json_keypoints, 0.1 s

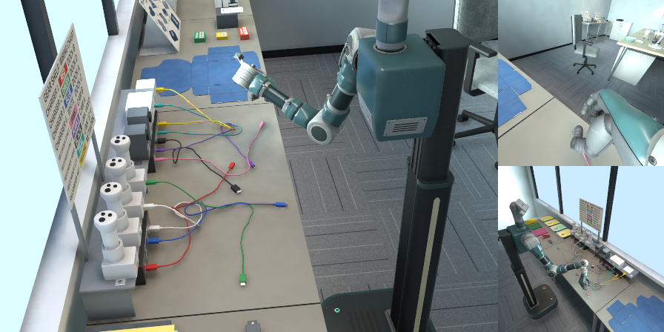R 321 -608 119, 17 -47 -87, -94 -33 0, 13, tips 18 27 107, 18 66 108, 7 43 74, -10 40 66, -22 39 60. Base. Camera 499 1341 1168, -5 -82 -57, -99 9 -5
{"arm": {"points": [301.0, -551.0, 223.1, 336.3, -602.1, 119.1, 305.5, -612.9, 119.1], "thumb": [17.7, 27.0, 106.6], "index": [17.8, 65.9, 107.9], "middle": [6.5, 43.3, 74.4], "ring": [-9.8, 40.2, 66.4], "little": [-21.6, 38.6, 59.6]}, "base": [0.0, 0.0, 0.000]}

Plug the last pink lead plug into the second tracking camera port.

{"arm": {"points": [303.3, -550.4, 219.2, 336.1, -602.4, 114.9, 305.1, -611.9, 114.9], "thumb": [17.8, 26.8, 106.7], "index": [17.7, 66.1, 107.9], "middle": [6.5, 43.4, 74.0], "ring": [-9.9, 40.4, 66.4], "little": [-21.4, 38.6, 59.6]}, "base": [-0.1, -0.2, -0.001]}
